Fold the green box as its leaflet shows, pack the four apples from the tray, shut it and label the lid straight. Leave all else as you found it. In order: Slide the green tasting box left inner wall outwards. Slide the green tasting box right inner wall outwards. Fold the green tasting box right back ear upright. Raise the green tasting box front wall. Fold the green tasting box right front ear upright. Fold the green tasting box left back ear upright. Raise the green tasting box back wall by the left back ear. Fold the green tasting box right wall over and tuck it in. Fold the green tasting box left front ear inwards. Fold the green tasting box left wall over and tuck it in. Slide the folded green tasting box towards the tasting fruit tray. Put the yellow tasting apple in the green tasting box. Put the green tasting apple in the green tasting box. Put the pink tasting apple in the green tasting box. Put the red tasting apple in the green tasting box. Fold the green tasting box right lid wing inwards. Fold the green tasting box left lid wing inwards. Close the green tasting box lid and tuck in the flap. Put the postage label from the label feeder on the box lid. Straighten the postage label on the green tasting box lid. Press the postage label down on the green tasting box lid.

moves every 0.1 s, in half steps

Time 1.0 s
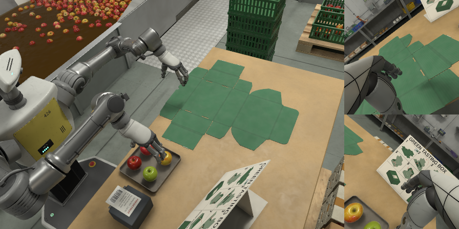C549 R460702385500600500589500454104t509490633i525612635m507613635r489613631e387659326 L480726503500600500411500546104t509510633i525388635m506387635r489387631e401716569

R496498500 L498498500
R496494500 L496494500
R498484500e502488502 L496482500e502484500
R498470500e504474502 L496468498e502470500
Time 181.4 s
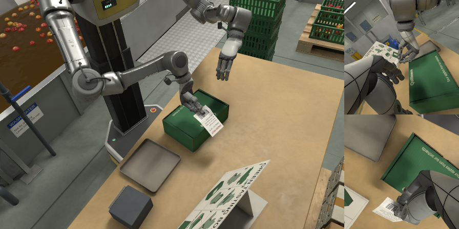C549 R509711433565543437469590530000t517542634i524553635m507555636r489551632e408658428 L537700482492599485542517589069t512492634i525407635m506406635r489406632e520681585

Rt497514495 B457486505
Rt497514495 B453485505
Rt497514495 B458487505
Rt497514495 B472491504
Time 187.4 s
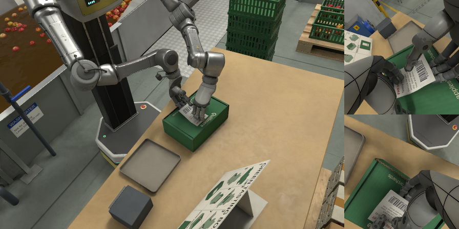C549 R496726457560553440463585537041t514520634i524582635m506573634r488578631e400665449 L513729453509599514552484584069t512492634i525405635m506408635r489406632e496668548

Rt498489500i501508501m500525499r500513500
Rt498489500i500512500m500530499r500513500 Lm500493501
Rt498489499i500516499m500533498r500513500
Rt498489500i500519499m500537499r500512500
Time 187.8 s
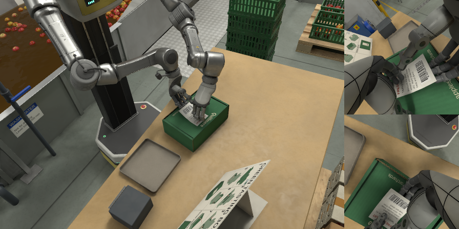C549 R496725457560553440463585537064t511507634i525590635m506583631r489592632e400664449 L513729453509599514551483584069t512492634i525406635m506407635r489406632e495668547

Rt498489499i500523498m500541497r500514499 Lm500493501
Rt498489500i500527497m500541496r500516498
Ri500529495m500540495r500517498
Rt500497500i500529494m500538495r500517498
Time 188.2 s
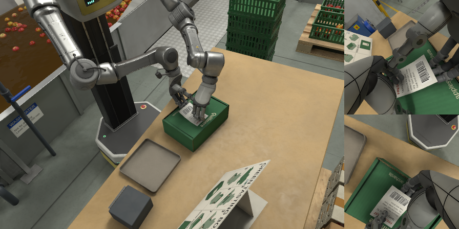C549 R497723457561553440463585538086t509494634i524596637m506596633r489602631e400664448 L513729453510599514551483584069t512492634i525406635m506407635r489406632e495667547

Rt500501500i500530492m500537495r500516498
R489532507i501531490m500537494r500517497 Lm501493501
Ri501532489m500538493r500517497 Lm501492501
Ri501533488m500538492
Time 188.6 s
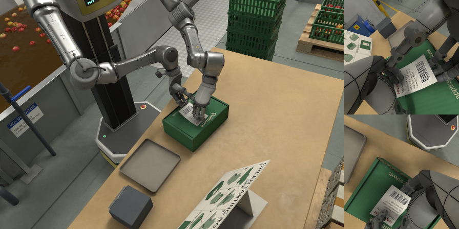C549 R497722457561553441463585538090t509495634i524599638m507603635r489606632e400663448 L513729453510599514551483584069t512492634i525406635m506407635r489406632e495667547

R487536509i501535486m500537491r500516497
R478536516i501534486r499516496 Lm501492502
R467536527i501532487
R452530539i501530488
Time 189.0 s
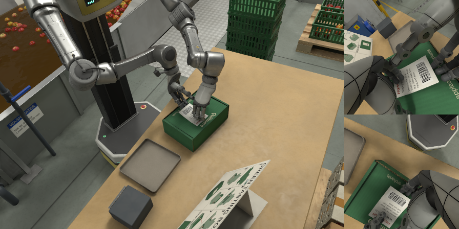C549 R495722460561552440464585538092t510495634i524602638m506605635r489607632e399664448 L513729453509599514551483584069t512492634i525406635m507407635r489406632e495667547

R441520550i502529488 L498506502
R428504553 Lm500492501
R417486550i502523489
R405472525i502517491m501524494e441510482 L496506520m498493501
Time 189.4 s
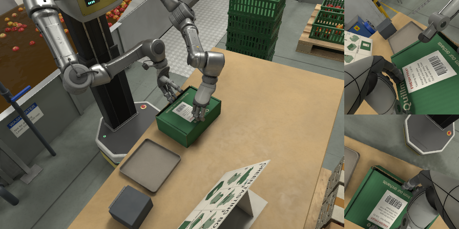C549 R481718469561552440464585538104t510495634i524615634m506631630r488618629e392667446 L513729453509599513552484584070t512492634i525406635m508405635r489406632e495668548

R400462496i501511493m501510497r500506498e427498467 L491508545
R400454472i500493501m500484505r500492502e418484456 L478510564
R399454464i499484506m500477507r500487503e412476453 L463512567m501501502
R411462465i500485507m500477506r500489503 L454512556m501504502
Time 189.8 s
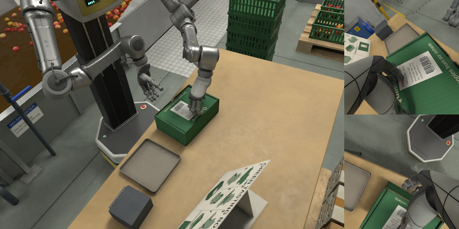C549 R460710463561553441463585538104t509495634i525613633m507618634r488611630e375665438 L508728463510599512551485585074t512492634i525406635m504398636r489406632e496675560

R432470473i500491504m500486503r500494501 L448512541m502505501
R460482482 L450512517m502505501
R483492492m500497500 L453512489m503504501e474508477
L473510467
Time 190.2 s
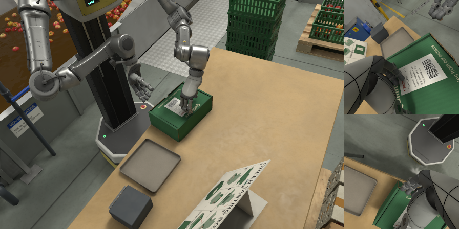C549 R453706460560553440462585537096t510495634i525607636m506607635r488607631e366662434 L499729464509599513551484585065t512492634i525410635m505412635r489406632e492680563

L496508457m503496501
L523506454m503492501e522452444
L541506452i500495501m502491501e528442440
L553500455i500495501m500490501
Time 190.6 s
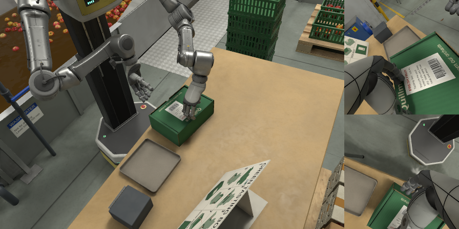C549 R453707460560553440462585537096t510495634i525607636m506607635r488607631e366662434 L504729454509599514552483584067t512492634i526408635m509409635r489406632e495672553

L550494461i499495501m500491501
L546470480500498500500i499497500
L541440510498498500500i500501500m499495501
L544426545492496501500m498502500
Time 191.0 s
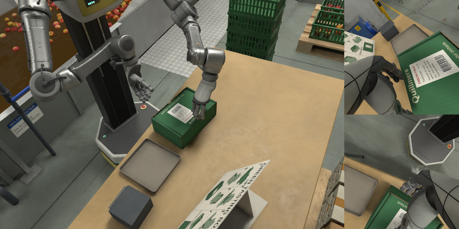C549 R453707460560553440462585538096t510495634i525607636m506607635r488607631e366662434 L513721452508599513551484585073t512492634i525405636m508401636r489406632e498665548

L553438576487492505500m498504499
L559454592485490509500m499504499
L563460595485490511500i500501499
L563460591485490511500m500501500
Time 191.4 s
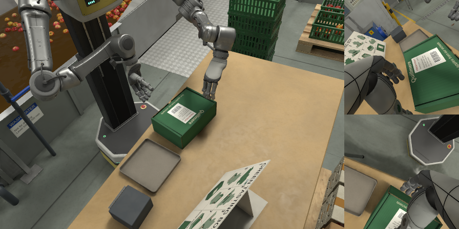C549 R453707460560553440462585537096t510495634i525607636m506607635r488607631e366662434 L526711470502600502546497589070t512492634i525406635m507405635r489406632e507669567

L563460591485490509500
L563460593485490509500
L561460593485490509500
L554464582485490509500
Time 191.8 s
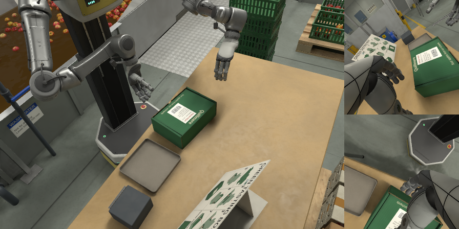C549 R453707460560553440462585537096t510495634i525607636m506607635r488607631e366662434 L539703488497600491539509592070t512492634i525406635m507406635r489406632e511670587

L542472562489492507500
L525482537
L509492515498500502500
L500498502500500500500
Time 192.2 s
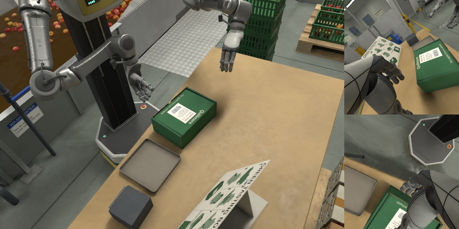C549 R453707460560553440462585537096t510495634i525607636m506607635r488607631e366662434 L543700494495599486536515592070t512492634i525406635m507406635r489406632e513669595

L496500500
hold
hold
hold
L479504490502502498500
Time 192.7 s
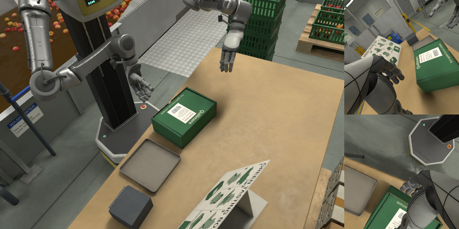C549 R453707460560553440462585537096t510495634i525607636m506607635r488607631e366662434 L543700494495599487536514592070t512492634i525406635m507406635r489406632e513669595

L458510476506502497500
L434518459509504495500
L417526450513506493500
L405530442515508493500e474520441
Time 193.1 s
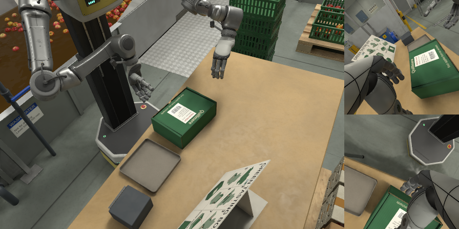C549 R453707460560553440462585537096t510495634i525607636m506607635r488607631e366662434 L531704487498600493539507592070t512492634i525406635m507406635r489406632e510672590

L405530442515508493500e470520437
L405528442513506493500
L405528444513506493500
L405528444513508493500
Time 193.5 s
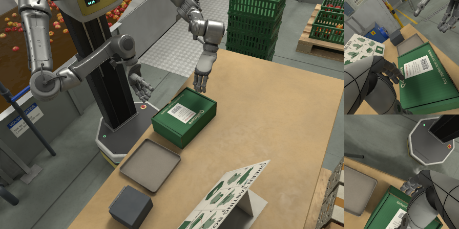C549 R453707460560553440462585537096t510495634i525607636m506607635r488607631e366662434 L512711475502600504544495590070t512492634i525406635m507406635r489406632e504676577

L407528445513508493500
L411532447513506493500
L420538454511506493500
L452552479506504497500
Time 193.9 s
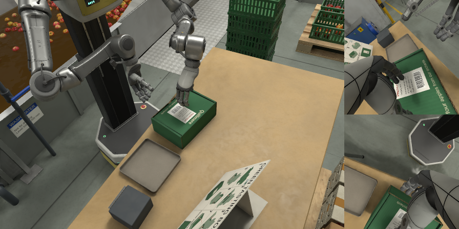C549 R453707460560553440462585537096t510495634i525607636m506607635r488607631e366662434 L494718464508599514548484587070t512492634i525406635m507406635r489406632e496677563

L486564501502502498500
L503558510
L503536508
L493508511
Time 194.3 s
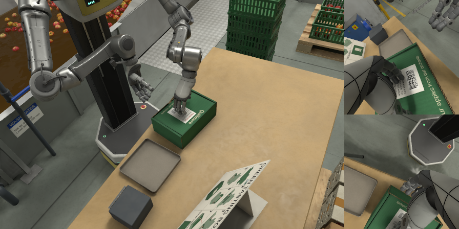C549 R453707460560553440462585537096t510495634i525607636m506607635r488607631e366662434 L492729464509599515548483586070t512492634i525406635m507406635r489406632e493679563

L484488517500500500500
L474488523
L469496529
L475510526
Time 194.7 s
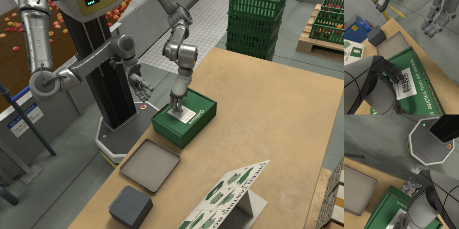C549 R453707460560553440462585537096t510495634i525607636m506607635r488607631e366662434 L488728468509599515548483586070t512492634i525406635m507406635r489406632e492682567

L486514515
L493512507
L498498504
L502466500
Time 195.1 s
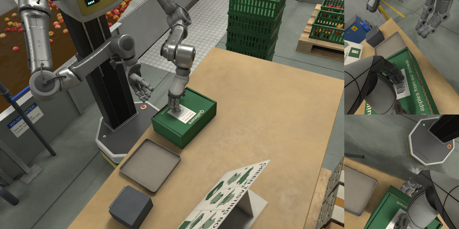C549 R453707460560553440462585537096t510495634i525607636m506607635r488607631e366662434 L486729470509599515548483586069t512492634i525406635m506407635r489406632e491683569

L508432499498498502500
L534426517492494503500
L562444544487492507500e527498553
L580456562483490508500
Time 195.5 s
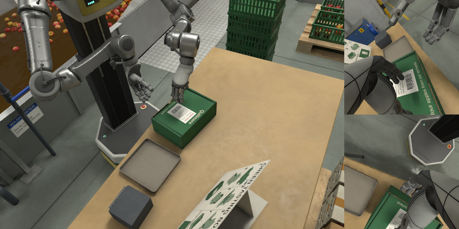C549 R453707460560553440462585537096t510495634i525607636m506607635r488607631e366662434 L492717473506599510545489588070t512492634i525406635m507406635r489406632e496681574

L584462567483490508500
L584462567483490508500
L584462565483490508500
L582460564483490508500
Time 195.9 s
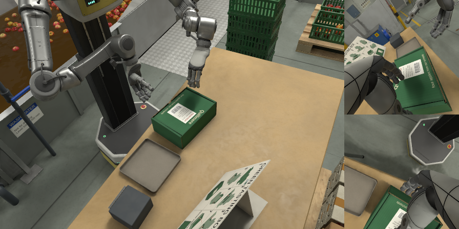C549 R453707460560553440462585537096t510495634i525607636m506607635r488607631e366662434 L510709486499600497539503592070t512492634i525406635m507406635r489406632e501680591

L578462562485490507500
L563470551487492505500e512490545
L545478537491494505500
L522490518
